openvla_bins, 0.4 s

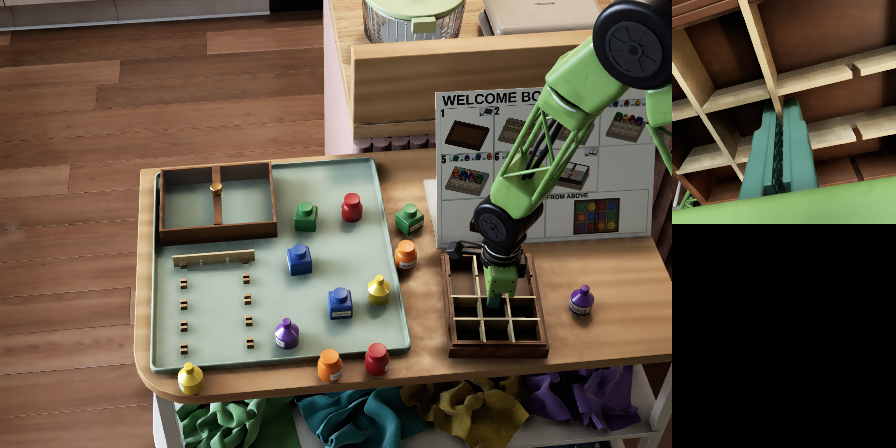R 284 148 1830, 0 69 72, 1 -72 69, 3. Base. Camera 1436, 0 -69 -72

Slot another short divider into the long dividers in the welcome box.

128 128 128 128 128 128 42 128 128 128
